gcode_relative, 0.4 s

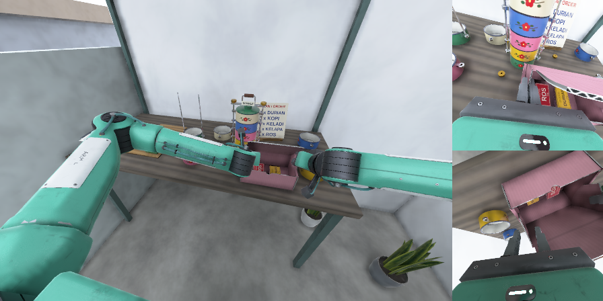R 619 -150 159, 75 15 -64, 1 97 24, 32. L 665 56 133, 86 1 -50, 2 -100 2, 2. Base. Camera 140 19 537, 78 19 -60, 23 -97 0

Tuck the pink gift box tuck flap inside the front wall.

T1 G91 G1 X0.3 Y-8.5 Z3.9 A12.9 B9.7 C3.5 S32.7
T2 G91 G1 X0.0 Y0.0 Z0.0 A0.0 B0.0 C0.0 S0.0
